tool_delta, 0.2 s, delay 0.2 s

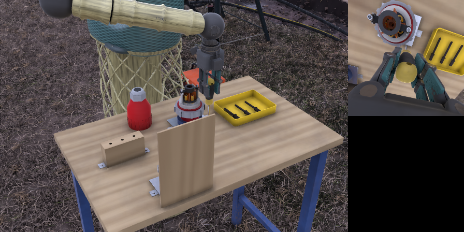R 110 746 1323, 0 100 1, 87 -1 48, 31. Base. Camera 913, -1 54 84, 100 2 0

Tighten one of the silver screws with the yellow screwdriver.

R499499505500500500490 B500500500
